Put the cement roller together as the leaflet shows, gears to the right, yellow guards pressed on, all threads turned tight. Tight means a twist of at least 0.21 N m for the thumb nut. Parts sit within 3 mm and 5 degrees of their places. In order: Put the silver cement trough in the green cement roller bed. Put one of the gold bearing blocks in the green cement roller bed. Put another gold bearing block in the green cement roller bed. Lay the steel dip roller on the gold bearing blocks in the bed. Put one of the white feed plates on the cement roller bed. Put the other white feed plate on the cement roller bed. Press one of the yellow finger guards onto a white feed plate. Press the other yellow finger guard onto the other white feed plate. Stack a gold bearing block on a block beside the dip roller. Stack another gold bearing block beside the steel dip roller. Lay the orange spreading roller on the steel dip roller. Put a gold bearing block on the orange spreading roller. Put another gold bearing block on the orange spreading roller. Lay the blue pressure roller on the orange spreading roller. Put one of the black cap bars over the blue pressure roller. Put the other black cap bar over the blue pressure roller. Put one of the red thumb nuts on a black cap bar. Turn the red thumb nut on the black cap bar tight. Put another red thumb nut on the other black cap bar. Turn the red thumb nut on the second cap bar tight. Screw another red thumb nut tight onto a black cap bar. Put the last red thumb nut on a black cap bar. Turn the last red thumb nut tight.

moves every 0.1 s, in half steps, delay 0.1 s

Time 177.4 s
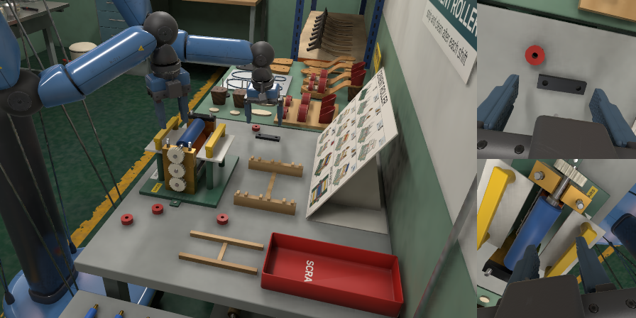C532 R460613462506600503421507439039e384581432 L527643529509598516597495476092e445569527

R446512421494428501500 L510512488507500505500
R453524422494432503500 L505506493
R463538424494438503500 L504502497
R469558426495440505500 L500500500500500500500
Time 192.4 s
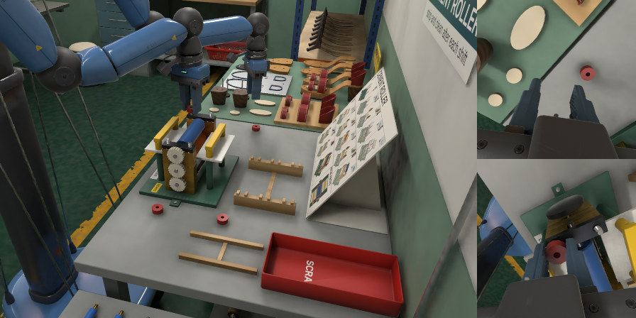C532 R471615494500600500587500450029e406573450 L517630555500600500527500404039e439572540

R497500496
R486500484
R478500473
R495500480
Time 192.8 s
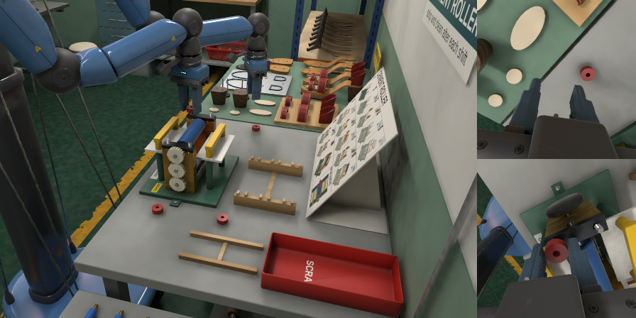C532 R470616491500600500587500450031e403574447 L517630556500600500527500404039e439572540

R518500498
R529500522
R532500540
R524498541
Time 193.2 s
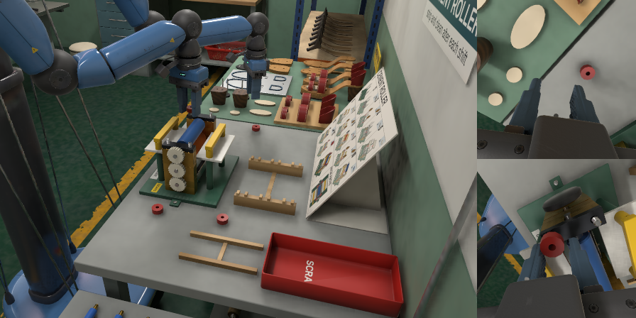C532 R472616493500600500587500451032e408572451 L517630555500600500527500404039e439572540

R506498531
R485500506
R469498480
R468498460
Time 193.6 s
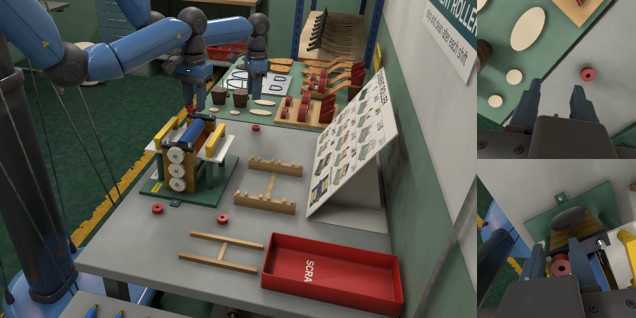C532 R473616498500600500587500450032e408571452 L518631556500600500527500404039e439572540

R472500456
R492500471
R515500492
R531500520
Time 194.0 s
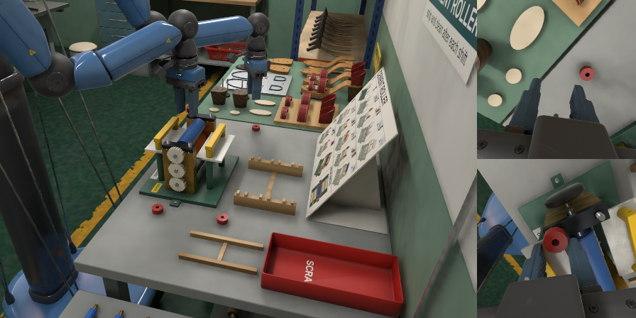C532 R469616489501600500587500451031e403574447 L517630555500600500527500404039e439572540

R532500540
R526500541
R508498531
R485498508
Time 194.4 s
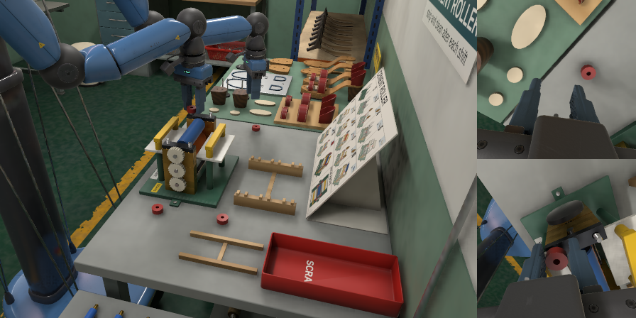C532 R473616496500600500587500451031e408571452 L517630556500600500527500404039e439572540

R468500484
R467500464
R470500456
R487500467
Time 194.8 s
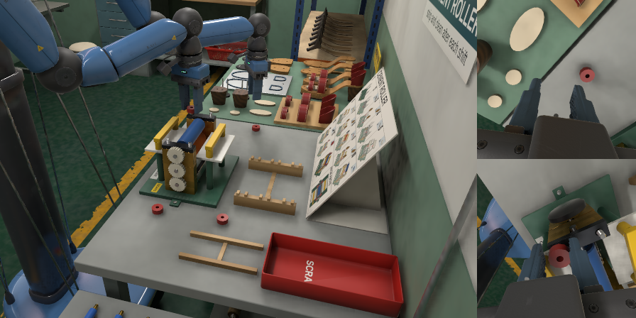C532 R471616494501600500587499451032e405573449 L518630555500600500527500404039e439572540

R510500488
R529500516
R531502536
R526500543
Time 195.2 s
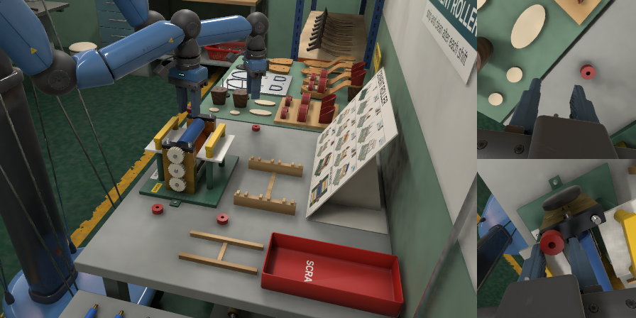C532 R471616492500600500587500451032e407572450 L516630555500600500527500404039e439572540

R511500535
R490500512
R470498486
R467498464
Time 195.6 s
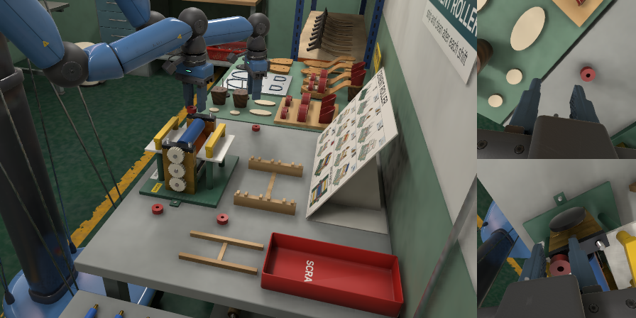C532 R472616497500600500587500450032e406572451 L518631556500600500527500404039e439572540

R470498456
R485500466
R508500485
R526500513
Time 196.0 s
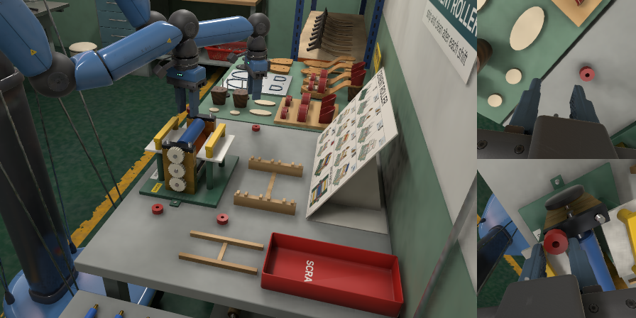C532 R469616490501600500587500451031e403574447 L517630555500600500527500404039e439572540

R533500534
R528500543
R513498537
R492498515
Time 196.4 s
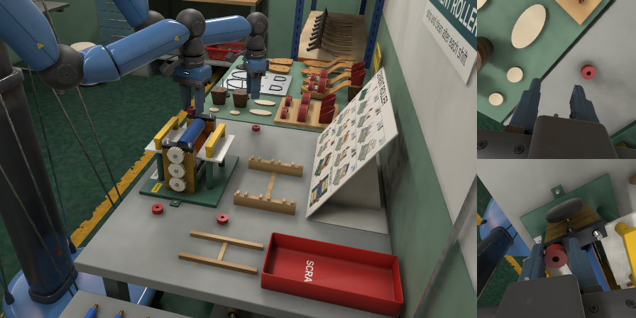C532 R473616497500600500587500451031e409571452 L517630556500600500527500404039e439572540

R472500490
R467500466
R468500456
R485500466
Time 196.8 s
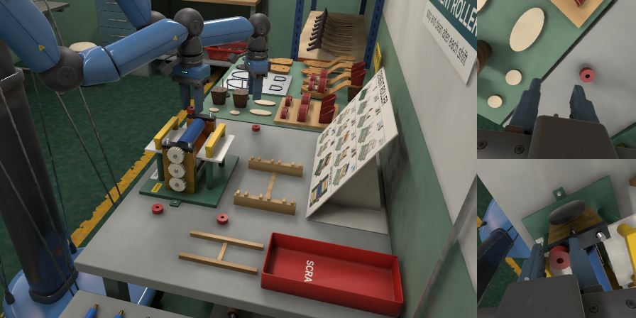C532 R470616493501600500587499450032e404574448 L518630555500600500527500404039e439572540

R505500481
R525500509
R533500532
R530500542
